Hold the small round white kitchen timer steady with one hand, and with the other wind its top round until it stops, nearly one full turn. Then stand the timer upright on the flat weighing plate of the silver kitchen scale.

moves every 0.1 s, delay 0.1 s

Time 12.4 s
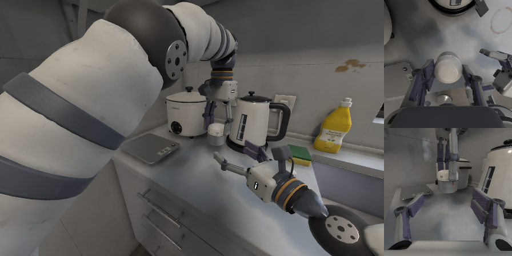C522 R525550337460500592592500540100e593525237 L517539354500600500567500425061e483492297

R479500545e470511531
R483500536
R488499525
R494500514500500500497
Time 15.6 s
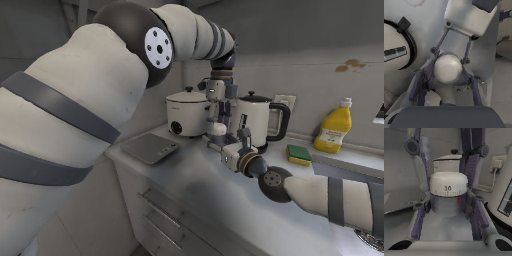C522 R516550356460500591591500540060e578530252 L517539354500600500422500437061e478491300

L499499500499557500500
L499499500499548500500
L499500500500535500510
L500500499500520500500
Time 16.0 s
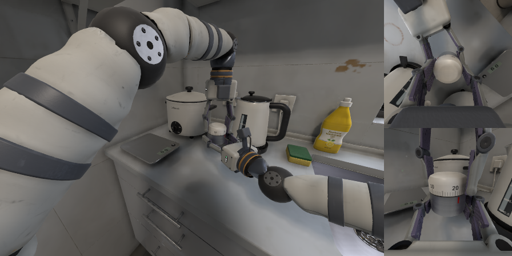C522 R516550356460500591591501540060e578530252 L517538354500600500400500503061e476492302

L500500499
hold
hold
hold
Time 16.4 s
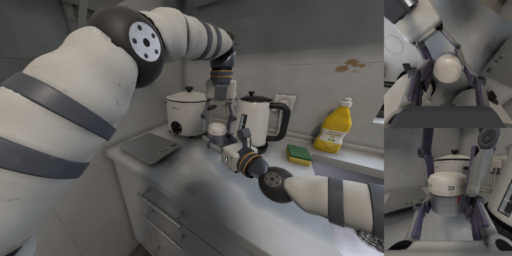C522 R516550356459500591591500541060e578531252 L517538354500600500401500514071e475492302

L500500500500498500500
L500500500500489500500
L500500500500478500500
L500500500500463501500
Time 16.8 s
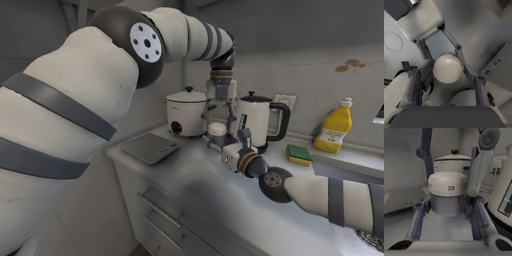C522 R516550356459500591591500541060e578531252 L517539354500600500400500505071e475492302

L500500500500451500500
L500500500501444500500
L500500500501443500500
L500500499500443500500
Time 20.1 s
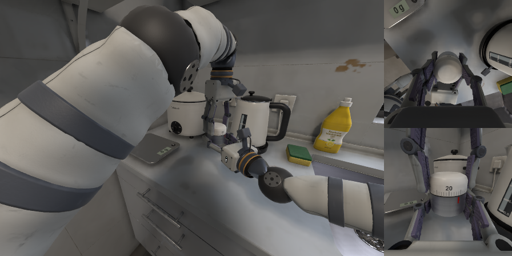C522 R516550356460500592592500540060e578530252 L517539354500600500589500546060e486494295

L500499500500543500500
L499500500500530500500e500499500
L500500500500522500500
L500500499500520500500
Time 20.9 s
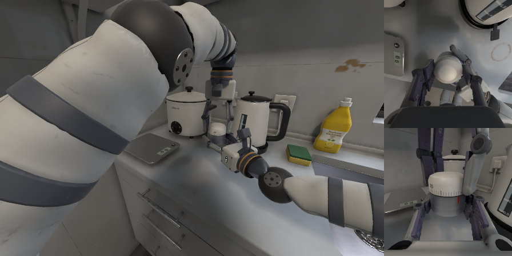C522 R516550356460500592592500540060e578530252 L517539354500600500593500464060e484493296

L499500500500542500500
L500499500500530500500
L500499500500522500500
L500500500500520500500
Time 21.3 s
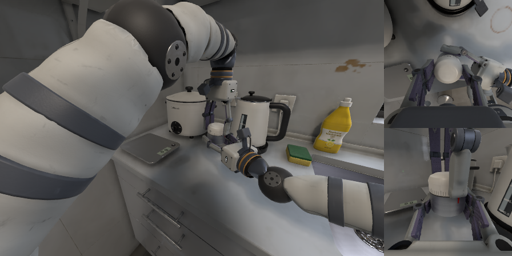C522 R516550356460500592592500540060e578530252 L517538354500600500562500422060e482492297

L499500499500520500500
L500500500500523500500
L500500500499535500500
L500500500499549500500
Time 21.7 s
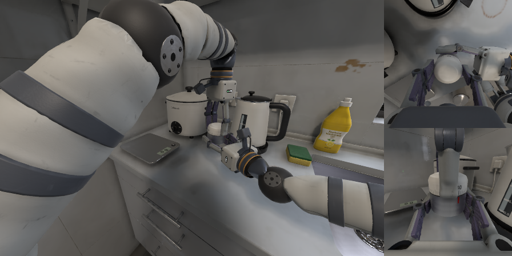C522 R516550356460500591591500540060e578530252 L517539354500600500537500407060e481492297

L499500500500557500500
L499499500500559500500
L500500500500559500500
L500500500499559500500
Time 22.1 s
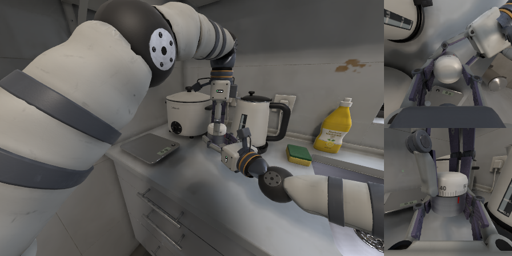C522 R516550356460500591591500540060e578530252 L517538354500600500467500406060e479491299

L500500500499560500500
L499500500499558500500e497501503
L499500500500548500500
L500500499500537500500
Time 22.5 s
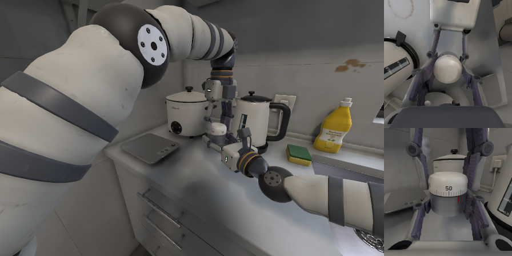C522 R516550356460500591591501540060e578530252 L517539354500600500409500459060e477491301

L500500499500523501500
L500500500499515501500
L500500500499509500500
L499500500500506500500
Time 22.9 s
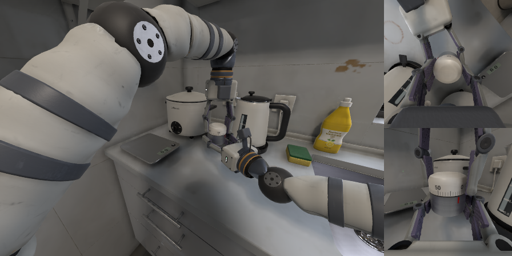C522 R516550356460500592592501540060e578530252 L517539354500600500400500496060e476491301

L499500499500505500500
L500500500500505501500
R500500500500500500500 L500500500500500500500
hold
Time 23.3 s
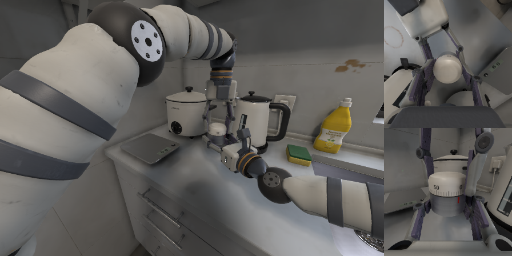C522 R516550356461500592592500539060e578530252 L517539354501600500400501502060e476491301

hold
hold
hold
R500500500500500500522
hold
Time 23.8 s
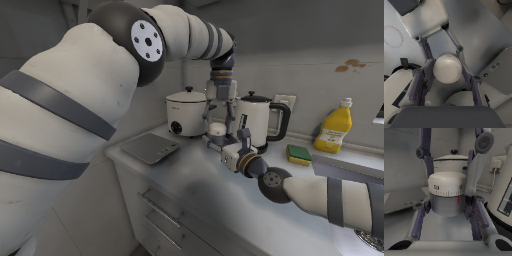C522 R516550356460500592592500540060e578530252 L517539354501600500400501501060e476491301

hold
hold
hold
hold
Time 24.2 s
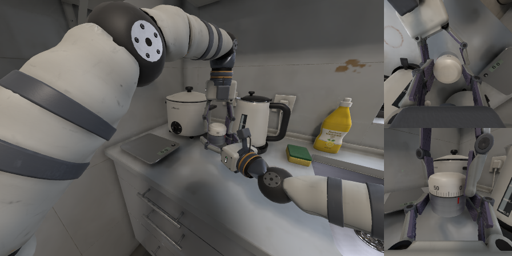C522 R516550356460500592592500540082e578530252 L517539354501600500400501501060e476491301

R500500500500500500520
R502500496
R504500491
R508500481 L496499501
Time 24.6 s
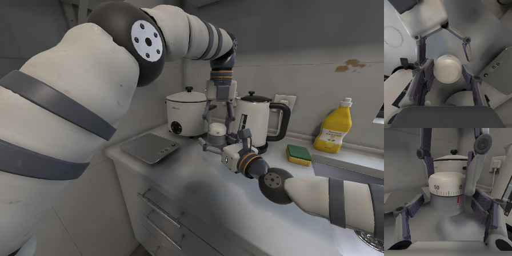C522 R517550355460500592592500540102e578530252 L517539354501600500400501501060e476491301

R512500471 L491499503
R516499463 L482499506
R518500460 L474500508500500501500
R517500463 L465501511499501501500e471494509
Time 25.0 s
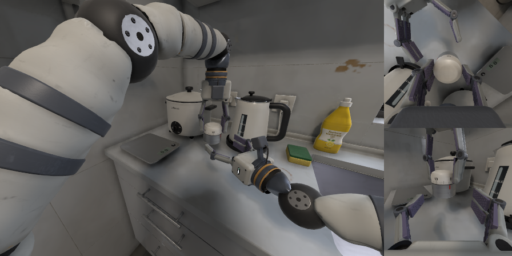C522 R522550343461500592592500539102e585527245 L512539356501600500400501501060e473490301

R515500466e522500473 L460502513e455500519
R512500471 L456502516500501500500e447506523
R509500478 L454502517e449510520
R506500486 L451504518e454512516
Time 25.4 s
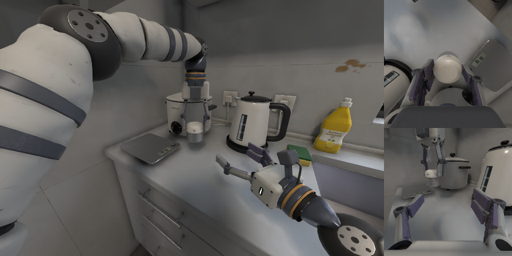C522 R527551330461500592592500539102e594526235 L496540361500600500400500502060e458489307

R503499494 L449506519500501500500e459513513
L449508518e465514510
L450508518e469515508
L451510518500501501500e473515507
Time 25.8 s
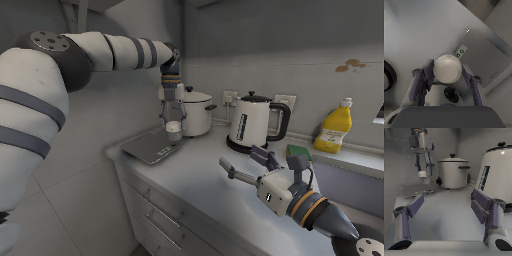C522 R528550328460500592592500540102e597525231 L476542369501600500400501503060e440494313

L451513519
R500500500 L454515518500502501500
L459516516
L466516514
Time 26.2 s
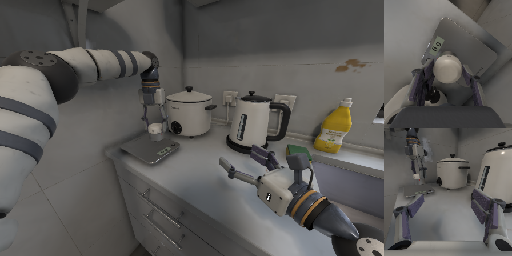C522 R528550328460500592592500540102e597525231 L457548376500600500400500505060e431500315

L474515511500501500500
L481514508
L489510505
L494506503
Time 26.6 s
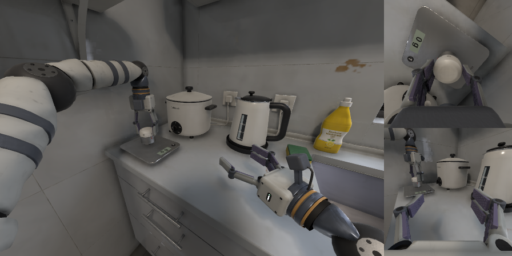C522 R528550328460500592592500540102e597525231 L447554380500600499400500506060e427504317

hold
hold
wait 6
L501501500
L501503500
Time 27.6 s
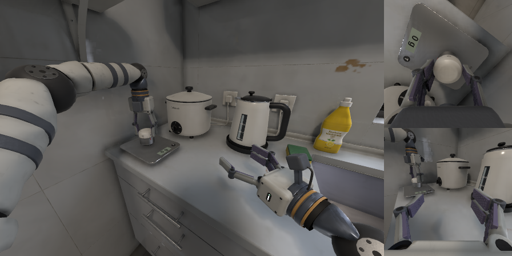C522 R528550328460500592592500540102e597525231 L446555381500600500400500506060e426505317

L500505499
L499505499
L500504500
L500506500e496505501
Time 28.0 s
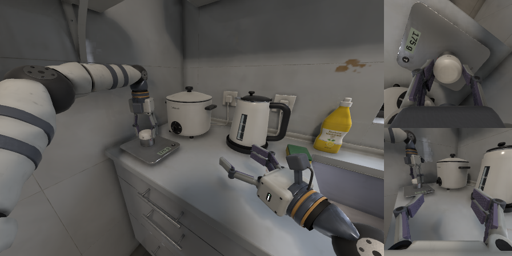C522 R528550328460500592592500540102e597525231 L447556381500600500400500506060e425505317

L500500500500500500500e500500500
hold
hold
hold
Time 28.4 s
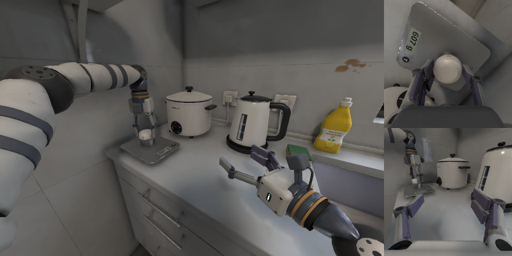C522 R528550328460500592592500540102e597525231 L447556381501600500400501506060e425505317

hold
hold
L500500500500500501513
hold
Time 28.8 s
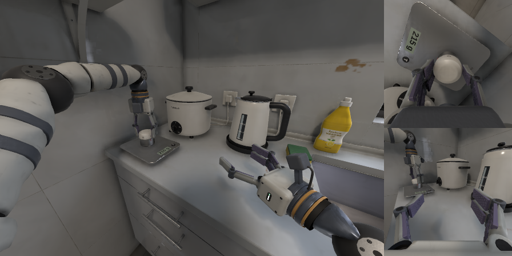C522 R528550328460500592592500540102e597525231 L447556381501600500400501506060e425505317

hold
hold
hold
hold
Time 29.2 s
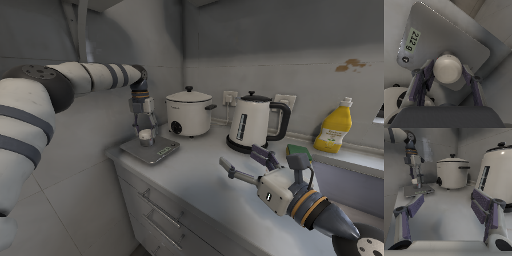C522 R528550328460500592592500540102e597525231 L447556381500600500400500506066e425505317

L500499500500500500521
L500495500
L500489500
L500480499
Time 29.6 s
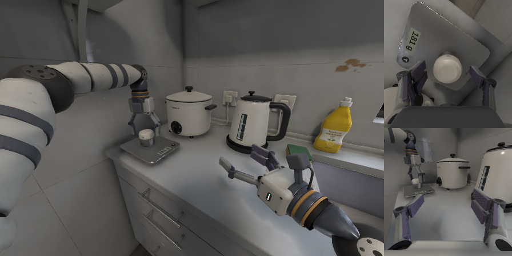C522 R528550328460500592592500540102e597525231 L447555381500600500400500506095e425505317

L500474497
L500470493
L501470490
L501477489e495497497
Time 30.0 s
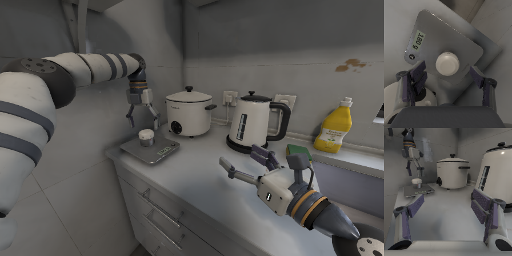C522 R528550328460500592592500540102e597525231 L446546380500600500400500506095e428502316

L500484490e490503499
L499493494
hold
L500500500
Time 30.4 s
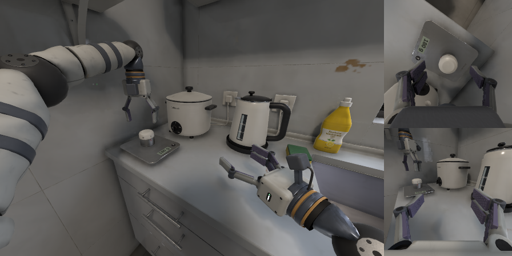C522 R528550328460500592592500540102e597526231 L447539376500600501400500506095e425502315

hold
hold
hold
hold
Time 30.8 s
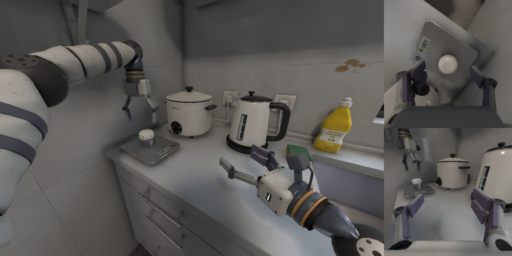C522 R528550328460500592592500540102e597526231 L446539376500600500400500506095e425502315

hold
hold
hold
hold
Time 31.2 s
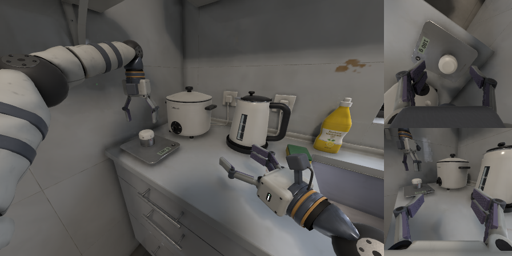C522 R528550328460500592592500540102e597525231 L446539376500600500400500506095e425502315

hold
hold
hold
hold
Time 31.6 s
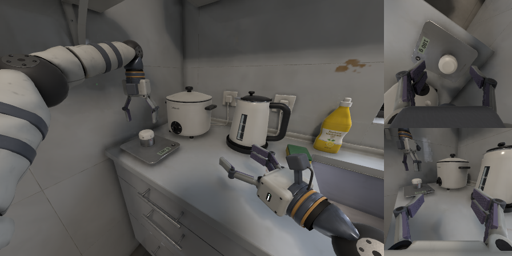C522 R528550328460500592592500540102e597525231 L446539376500600500400500506095e425502315

done
